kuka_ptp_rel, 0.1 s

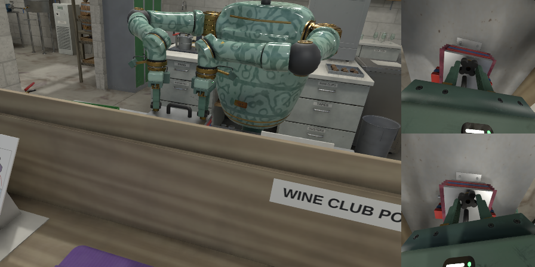R joints 98 38 -99 104 120 -98 -34, 465 -167 161, 0 0 -100, -77 -64 0, 36. L joints 92 13 -93 101 119 -105 51, 405 -4 161, 1 0 -100, 94 34 1, 36. Torso joints 365. Base. Camera 1197 554 527, -74 -52 -42, -60 79 7

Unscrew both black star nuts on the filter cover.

R: PTP_REL {A1 -1.33, A2 0.01, A3 1.76, A4 -0.06, A5 -0.06, A6 -1.80, A7 -11.06}
R: GRIP(0.0)
L: PTP_REL {A1 1.79, A2 -0.20, A3 -1.96, A4 -0.03, A5 0.27, A6 2.44, A7 11.05}
L: GRIP(26.8)
